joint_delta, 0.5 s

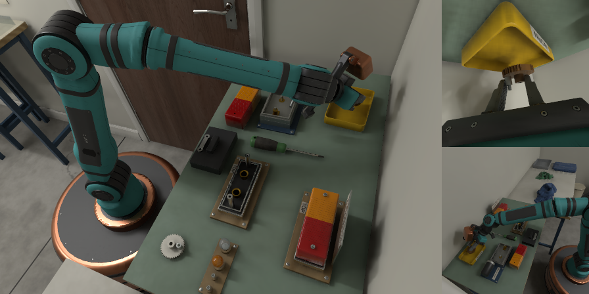R joints -2 12 98 54 37 -73, 896 144 71, 60 52 -61, -65 76 0, 33. Camera 702 -528 693, -20 60 -78, 98 14 -14

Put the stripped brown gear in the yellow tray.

R501508518528486464490
